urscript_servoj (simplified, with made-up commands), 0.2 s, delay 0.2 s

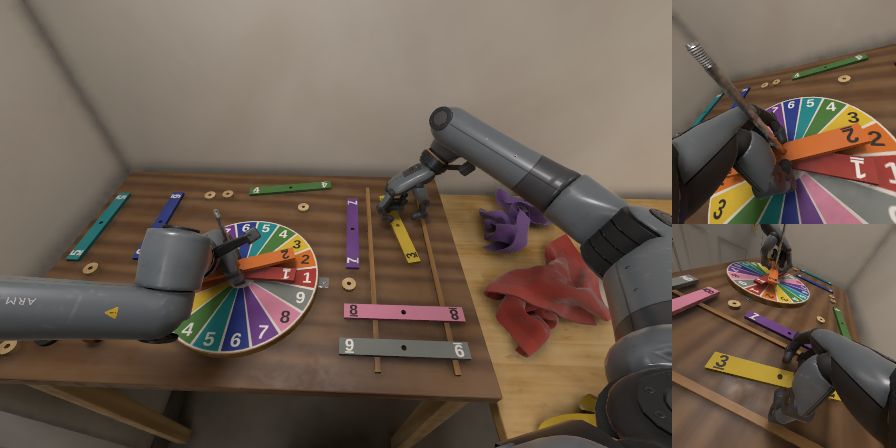R joints 47 59 -40 77 109 -84 -51, 573 -278 22, -28 3 -96, 25 97 -4, 24, tips 18 19 108, 26 74 109, 6 43 75, -13 40 67. L joints 93 70 -115 136 33 -60 131, 499 95 45, 3 -24 -97, -95 -31 4, 12, tips 17 -26 108, 26 -65 109, 6 -45 63, -14 -43 56. Torso joints 629. Base. Camera 129 -18 524, 67 -15 -73, -22 -98 0
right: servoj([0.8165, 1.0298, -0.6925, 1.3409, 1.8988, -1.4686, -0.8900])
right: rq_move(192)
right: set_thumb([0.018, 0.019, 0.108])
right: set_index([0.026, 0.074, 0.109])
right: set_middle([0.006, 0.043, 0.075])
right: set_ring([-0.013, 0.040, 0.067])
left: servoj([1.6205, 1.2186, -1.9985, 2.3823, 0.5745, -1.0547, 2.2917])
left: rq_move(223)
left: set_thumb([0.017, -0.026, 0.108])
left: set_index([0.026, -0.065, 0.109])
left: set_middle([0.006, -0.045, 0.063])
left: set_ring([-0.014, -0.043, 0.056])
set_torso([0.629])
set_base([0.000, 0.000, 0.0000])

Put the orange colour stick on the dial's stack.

right: servoj([0.8158, 1.0306, -0.6920, 1.3422, 1.8994, -1.4686, -0.8895])
right: set_thumb([0.018, 0.018, 0.108])
right: set_index([0.027, 0.074, 0.109])
left: servoj([1.6217, 1.2215, -1.9982, 2.3857, 0.5753, -1.0555, 2.2913])
left: rq_move(224)
left: set_thumb([0.017, -0.025, 0.108])
left: set_middle([0.006, -0.045, 0.064])
left: set_ring([-0.013, -0.042, 0.057])
set_base([0.000, 0.000, -0.0003])
